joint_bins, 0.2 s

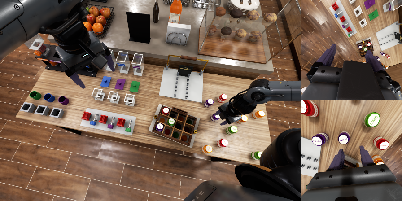R joints 68 107 -118 128 -44 -22 23, 149 -472 872, 0 0 -100, -97 24 0, 49. L joints 127 -6 -114 70 -78 44 163, 508 -49 1244, 0 0 -100, 0 -100 0, 94. Torso joints 736. Base. Camera 207 -36 1606, 32 -24 -91, -60 -80 0

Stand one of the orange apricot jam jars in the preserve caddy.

121 147 128 113 139 146 98 133 129 128 128 127 128 129 127 255 127 128 128 128
